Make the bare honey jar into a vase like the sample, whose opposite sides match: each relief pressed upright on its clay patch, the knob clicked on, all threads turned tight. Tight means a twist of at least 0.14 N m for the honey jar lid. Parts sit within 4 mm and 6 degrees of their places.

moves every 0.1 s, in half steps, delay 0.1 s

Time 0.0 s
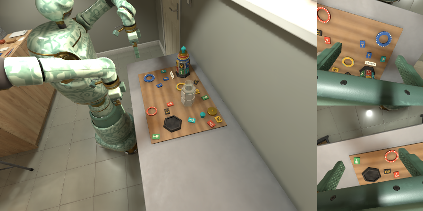C551 R440638359501600500477500597110e387552321 L453622446500600500476500597110e423565513

hold
R516504510500508500500
R540514524500518500500
R564522537500528500500 L500500500
R579526545500534500500
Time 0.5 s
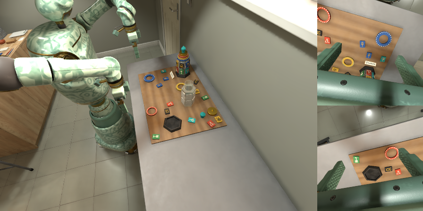C551 R444639362501600500483500598110e392553321 L453622446500600500476500597110e423565513

R579526545500536500500e602512531
R572524541500532498500
R550514529500522498500
R522506514
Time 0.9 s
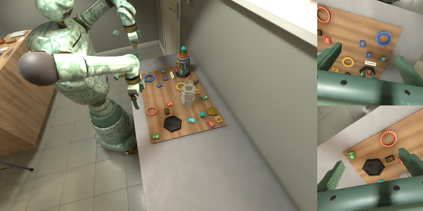C551 R461645371500600499509501600110e413556326 L453622446500600500476500597110e423565513

R504500504
hold
hold
hold
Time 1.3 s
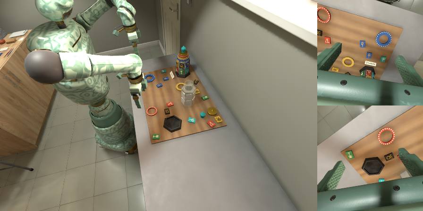C551 R463645372500600500511500599110e417556328 L453622446500600500476500597110e423565513

hold
L498496500
R498496500e494508498 Le500504500
Re490514496 Le500508500
R500498500e488518496 Le500512500
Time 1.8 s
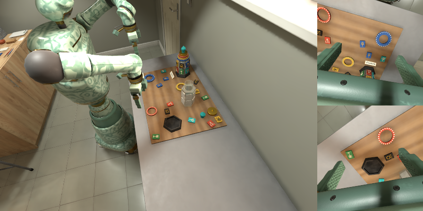C551 R463645372501600500511500599110e416557328 L453621446500600500476500597110e423565513

Re486518498 L500496500e500512500
Re486522498 Le500516500
Re484526498 Le500518500
Re484528500 Le500518500
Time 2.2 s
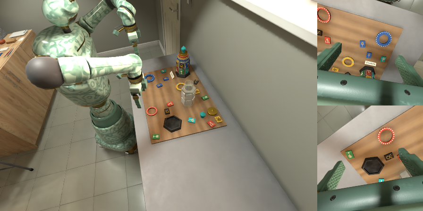C551 R463645372501600500511500599110e414561327 L453621446500600499476500597110e423568513

Re484530500 Le502520498
R500498500e486530502 Le502520498
Re486528502 Le502520498
R500500500e488526502 Le500518498
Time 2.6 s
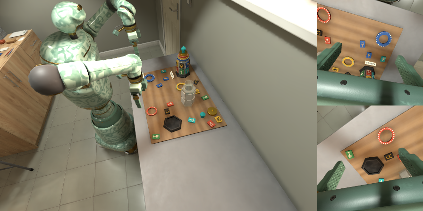C551 R463645372501600500511500599110e410567327 L453621446500600499476500597110e423573513

Re490524502 L500500500e500516498
Re492522502 Le502516498
R500502500e494518502 Le502514498
Re496512502
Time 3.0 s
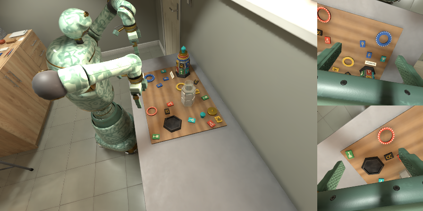C551 R463645372501600500511500599110e408573328 L453621446500600500476500597110e424576512

L500502500
hold
hold
L498500500
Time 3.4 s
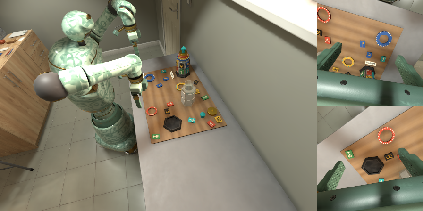C551 R463645372501600500511500599110e407574328 L453622446500600500477500597110e424578512

hold
hold
B500498503
B501491514
L500500500 B502479531
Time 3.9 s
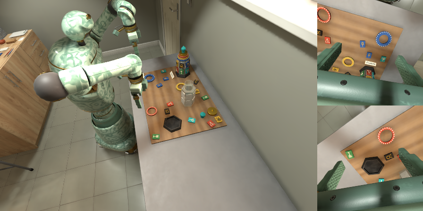C551 R463645372501600500511500599110e408574328 L453622446500600500477500597110e424578512

B504468547
B505460559
B506455567
B506454571
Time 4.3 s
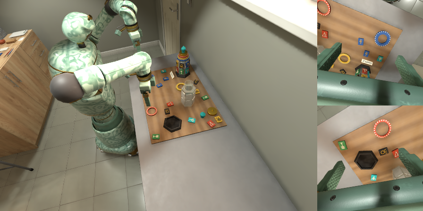C551 R475645375501600500498500600110e425574325 L456622448500600500465500594110e418578510

B506455569
B505459561
B504466550
B503477535
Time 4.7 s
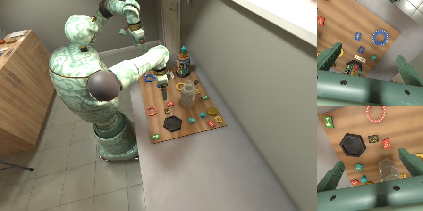C551 R490645383501600500481500598110e454574324 L459622451500600500449500586110e410578504

B501489518
hold
hold
hold
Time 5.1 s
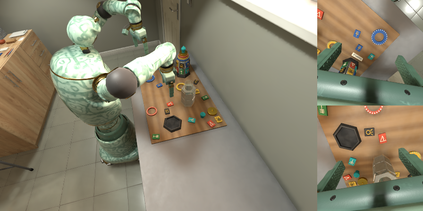C551 R498645387500600500472500596110e463574325 L461622452500600500441500581110e408578502

hold
hold
hold
R528496512500522500468 L514530506502506496460
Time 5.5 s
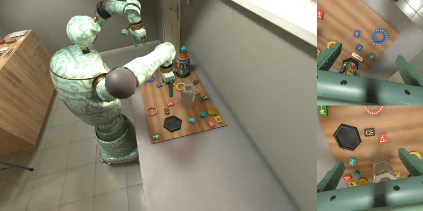C551 R498645387500600500472500596110e463574325 L460622452500600500441500581110e408578502

R560492525500546500500 L534566514502510492460
R588486537500562500500 L554596521504514488460
R602482543500570498500e553496569 L564610525504516486475
R604486543500580498500e559506573 L564614525506518486500
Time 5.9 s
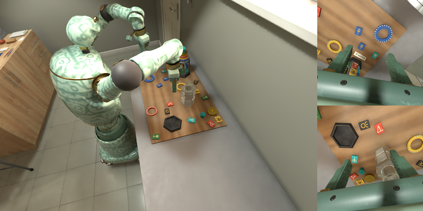C551 R508643392500600500500500600078e469572333 L467634455505600501446502584056e412584504

R596498539500584498500e559520565 L566616525506520486500
R566514529500572498500e544524543 L566618525506520484500
R534526514500554498500 L564618523508518484500
R512518504500530498500 L560618521510520484500
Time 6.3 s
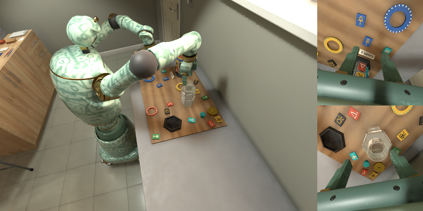C551 R527643400499600499553501585078e480575347 L481658460515599503459503591045e418599506

L554616519510522482500
L542598516508518484500
L526572510508514488500
L512538504506510492500
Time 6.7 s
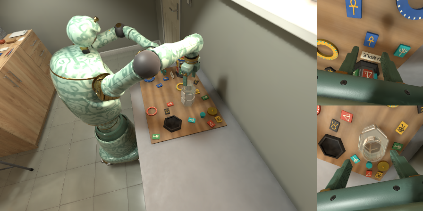C551 R529646401499600499564501577078e482576348 L492682464526596507471501596045e423613505

L504512500
L500498500500500498500
hold
hold
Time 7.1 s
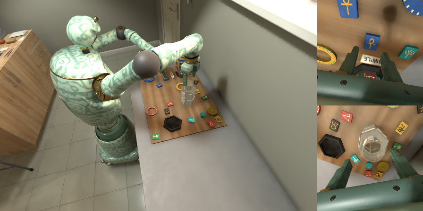C551 R529646401500600500563501577078e481576348 L494687465530595508476500597045e423616505

hold
hold
R498498498
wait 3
R500526508502504500500 L504522502
R502552516502506500500 L508544504500498498500
R502560512 L508546502
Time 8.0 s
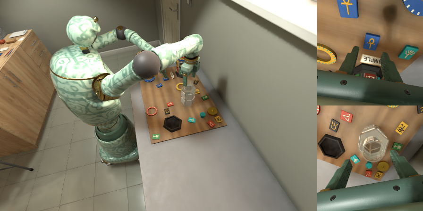C551 R529647401500600500564500577078e482577348 L495688465530595508475500597045e424617505

R500550504 L504530502
R498536498 L500512500
R498522498
R500510500
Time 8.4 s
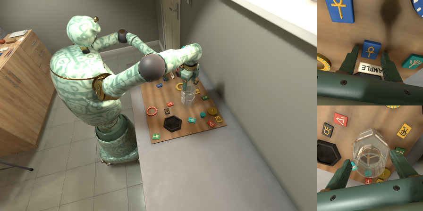C551 R529658403499600500566500576078e486581349 L496695465530595508474500597045e424622504

L498500500
R498498500
hold
hold
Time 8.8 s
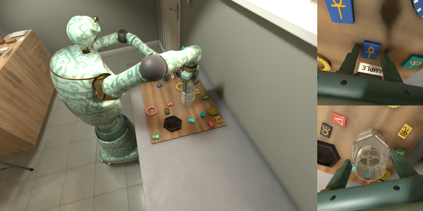C551 R529660403499600500566500576078e486581349 L496695465531595508474500597045e424622504

L500500500
L500502498
hold
hold
hold
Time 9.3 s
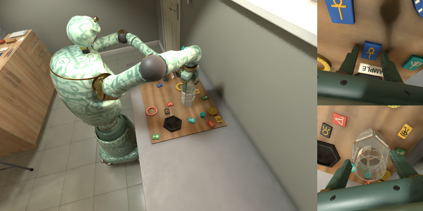C551 R529660403500600500566500576078e486581349 L496696465531595508474500597045e424622504

R500500500500500500460 L500498500500500500460
R500500500500500500460 L500498500500500500460
R498498500500500500460 L498498500500500500460
R498498500500500500490
R498482500500500500490 L498486500
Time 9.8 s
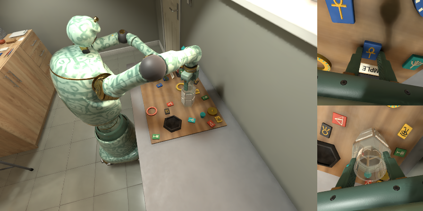C551 R529660403500600500566500576051e486581349 L496696465530595508474500597031e424622504

R500454500500500500490 L500462500
R488432506500508498500 L496448498486490500500
R468428516500520498500e480476494 L488450494462472498500
R442442531500528500500e484484490 L472460494442458501500
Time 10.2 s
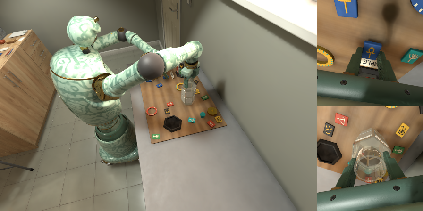C551 R529653403500600500567500574051e484578349 L496690465530595506472503596031e423619505

R422460543500530500500e484484496 L456464497430450507500e439550591
R409474549500526500500e490490498 L440466499424446513500
R403484549500522500500e494490506 L424470499424446519500
R403492549500520502500e500494512 L416472497424448525500
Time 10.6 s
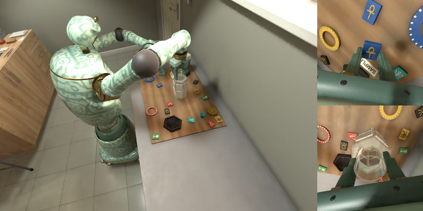C551 R514644411500600500581500559051e481575348 L488682464530591472441541570031e412627522

R403496551500520502500e506498520 L412476495422450531500
R405502551500520500500e512502526 L414480493422456537500
R405508551500520500500e514504534 L418482489422460543500
R403512549500520502500e520510542 L430484481425464547500
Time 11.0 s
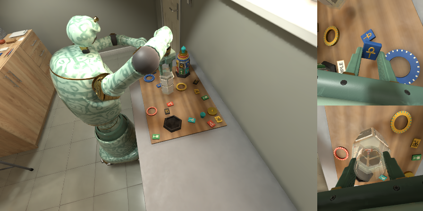C551 R494643422500600500589500547051e481574352 L470676464529572437415550517031e392642536

R405518549500520502500e525514552 L446488473425470551500
R409526547500522502500e525516562 L466488468433478549500
R411536545500526500500e529524570 L484490470446484539500
R424542537500528500500e531536568 L494494476466492524500
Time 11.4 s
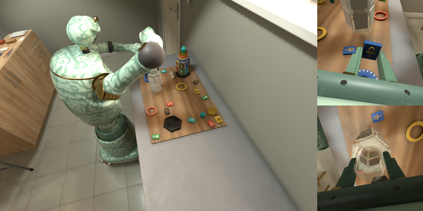C551 R475648432500600500595501532051e486576362 L459673459526542413404515478031e378657536

R448544525500524502500e527536552 L498496488484496512500
R472540512500518502500e518528534
R490530504
R496522500
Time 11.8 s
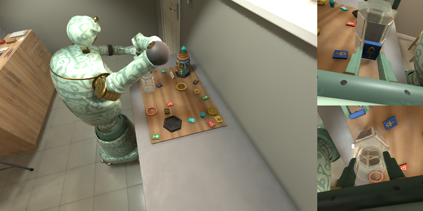C551 R463657438499600500599501515051e491583373 L458672457525531408404500473031e377662535

R498518500
R498512500
hold
R500510500
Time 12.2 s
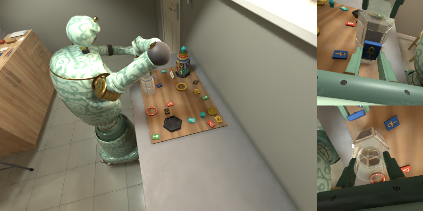C551 R463660438500600500599500514051e492584375 L458672456525531408404500473031e377662534

hold
hold
L504500478492500498500
L510502458488500496500
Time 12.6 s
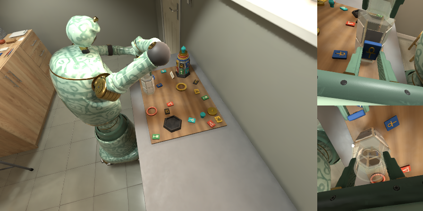C551 R463660438500600500599500514051e492584375 L458672456526530408404500473031e377662534

L509502456490500498500
L508498468
L506498478
R500510502 L506498482
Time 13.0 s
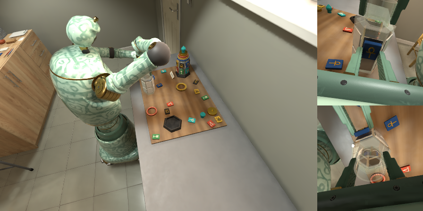C551 R463660438500600500599500514051e492584375 L460673448526525407404499473031e380666531

L504500488
hold
hold
L504500490498500498510
L504500490498500498507
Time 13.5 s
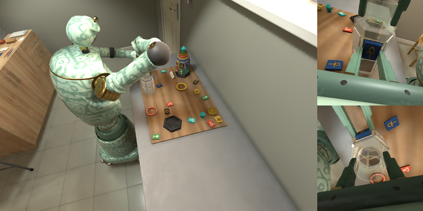C551 R463660438500600500599500514051e492584375 L460673447526526407404499473031e381665531

hold
hold
hold
hold
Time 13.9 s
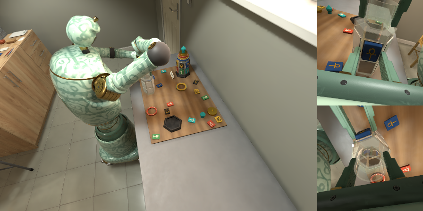C551 R463660437500600500599500514051e492584375 L461673447526525407404500473038e381666530

L490502524
L485502554504502498500
L489506566524506482500
L501508560548512463500
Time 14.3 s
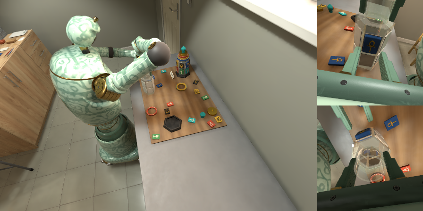C551 R463660438500600500599500514051e492584375 L459673454526527407404503473038e378665532

L519510560565518453500
L537510566573524449500
L551510569577532451500
L561508569579536455500
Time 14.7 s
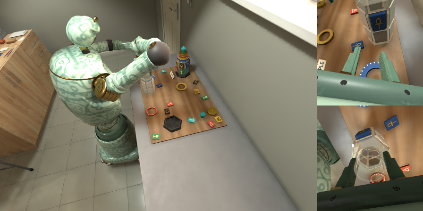C551 R463660438500600500599500514051e492584375 L463675466529558424410543499038e380652538

L569510565580540461500
L573512563580546465500
L573518559578550473500
L569522555580552479500
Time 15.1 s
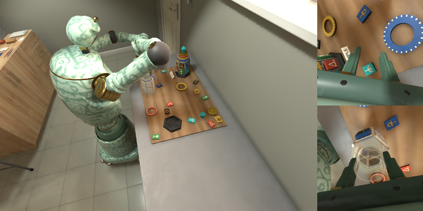C551 R463660438500600500599500514051e491584375 L478678480530585456433551553038e394636536

L559528545578554485500
L548532537576554489500
L530532528564544495500
L516528516548532499500
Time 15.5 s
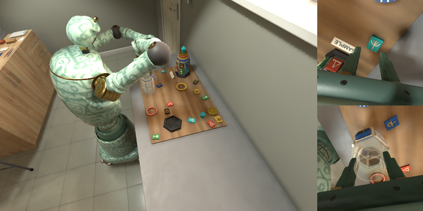C551 R463660438500600500599500514051e492584375 L489684489530595496465515593038e408623526

L506516506526518502500
hold
L500502500
hold
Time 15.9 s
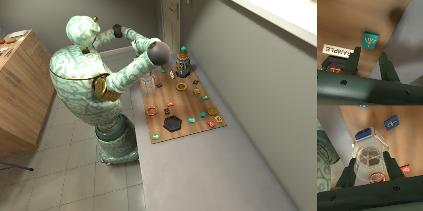C551 R463660438500600500599500514051e492584375 L491686490530595508476499597038e412620521

hold
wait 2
L500502500
hold
L500502500
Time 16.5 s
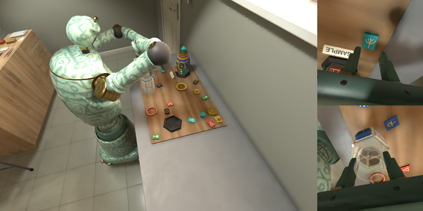C551 R463660438500600500599500514051e491584375 L491687490530595508476500597038e413620521

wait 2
L504524498500500498507
L508546496
L508546498500500498500
L506530502
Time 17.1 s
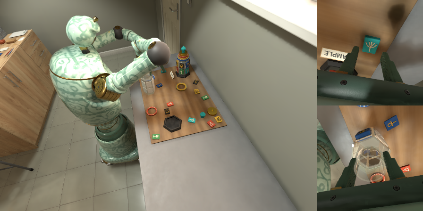C551 R463660438500600500599500514051e491584375 L491690489531595508476500597045e413623521

hold
L500504500
hold
hold
L500500500500500500460
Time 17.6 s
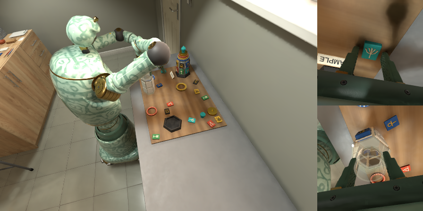C551 R463660438500600500599500514051e492584375 L492696489531595508476500597045e414625520

L500500500500500500460
L500500500500500500469
hold
L500488502
L500462502
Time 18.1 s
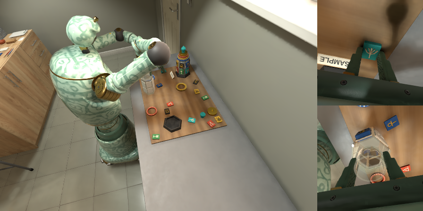C551 R463660438500600500599500514051e492584375 L492696489531595508476500597031e414625520

L498450496486488500500
L492456488464470500500
L478468482442456501500
L460476472430448505500
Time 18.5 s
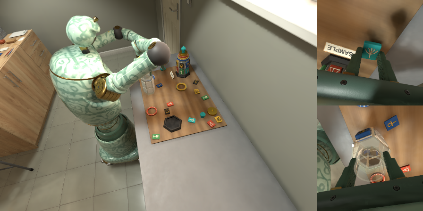C551 R463660438500600500599500514051e492584375 L492688489531595503470506595031e411623523

L444486461424446511500
L433496453422446519500
L425506447422448525500
L419512443422450531500
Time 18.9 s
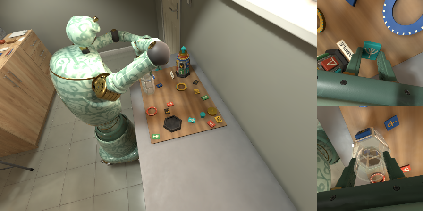C551 R463660438500600500599500514051e491584375 L483684482531589468438545564031e398634533

L421514439422456537500
L427514435422460543500
L439512433423464549500
L451510433423468551500
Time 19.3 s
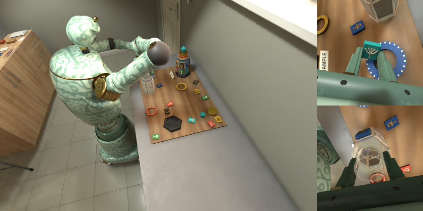C551 R463660438500600500599500514051e491584375 L465686469529566430410544504031e383652537

L469506440433476549500
L485502454446484541500
L498498470466492524500
L500498486484496510500
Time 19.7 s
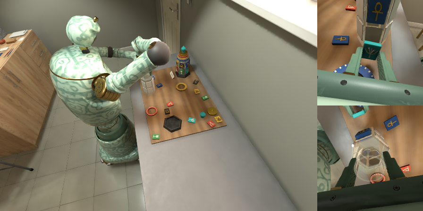C551 R463660438500600500599500514051e491584375 L458687458526539412404510476031e376666532

hold
hold
hold
L506500484496500498500
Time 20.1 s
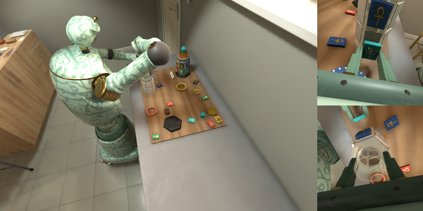C551 R463660438500600500599500514051e492584375 L458687455526531409404500472031e375668531

L510500468492500498500
L512500466494500498500
L510500474
L506500478
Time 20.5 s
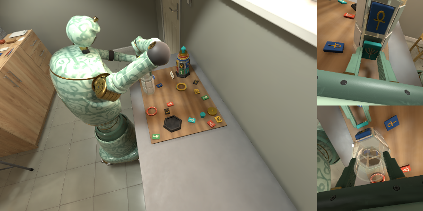C551 R463660438500600500599500514051e492584375 L459687451526528407404499473031e377671528

L506500482
L504500488
hold
R500510500502500504500
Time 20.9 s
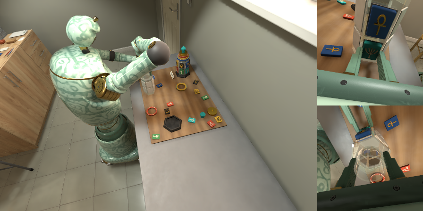C551 R463660438500600499599500515051e491584375 L460687448526528408404500473031e379671527

hold
hold
L502500490498500498510
L502500490498500498507
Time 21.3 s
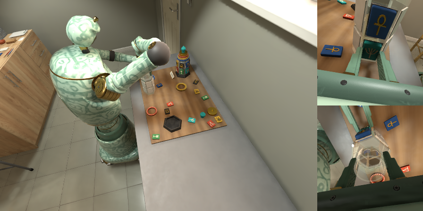C551 R463660438500600500599500515051e492584375 L460687447526528408404500472031e379671527

L502500496498500500500
hold
hold
hold
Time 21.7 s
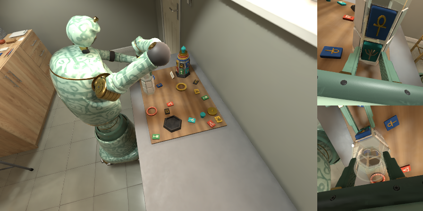C551 R463660437500600500599500514051e492584374 L461687447527527407404500472038e379672527

hold
L490500526
L485500552
L489500546
L494500518
